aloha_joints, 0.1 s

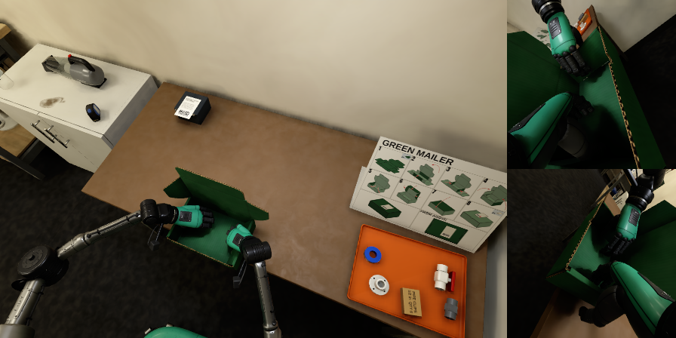R joints 53 34 -28 94 64 -83 -51, 589 -175 33, 21 -13 -97, 24 97 -8, 52, tips 15 16 124, 21 81 125, 4 84 126, -12 83 122, -27 80 109. L joints 83 29 -75 81 82 -53 -35, 617 11 19, 21 4 -98, -23 97 -2, 62, tips 15 -8 124, 21 -86 126, 4 -86 125, -13 -86 122, -27 -88 109. Torso joints 163. Base. Camera 386 -350 1027, 44 20 -87, 30 -95 -7
[1.455, 0.508, -1.309, 1.407, 1.426, -0.933, -0.602, 0.65, 0.015, -0.008, 0.124, 0.021, -0.086, 0.126, 0.004, -0.086, 0.125, -0.013, -0.086, 0.122, -0.027, -0.088, 0.109, 0.926, 0.597, -0.480, 1.633, 1.124, -1.453, -0.898, 0.54, 0.015, 0.016, 0.124, 0.021, 0.081, 0.125, 0.004, 0.084, 0.126, -0.012, 0.083, 0.122, -0.027, 0.080, 0.109, 0.163, 0.000, 0.000, 0.000]

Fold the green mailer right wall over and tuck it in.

[1.456, 0.495, -1.324, 1.388, 1.413, -0.943, -0.596, 0.64, 0.015, -0.008, 0.124, 0.021, -0.085, 0.126, 0.004, -0.086, 0.125, -0.013, -0.087, 0.122, -0.027, -0.087, 0.109, 0.857, 0.627, -0.460, 1.673, 1.095, -1.296, -1.065, 0.50, 0.015, 0.020, 0.124, 0.021, 0.081, 0.125, 0.004, 0.083, 0.126, -0.012, 0.083, 0.122, -0.027, 0.075, 0.109, 0.163, 0.000, 0.000, 0.000]
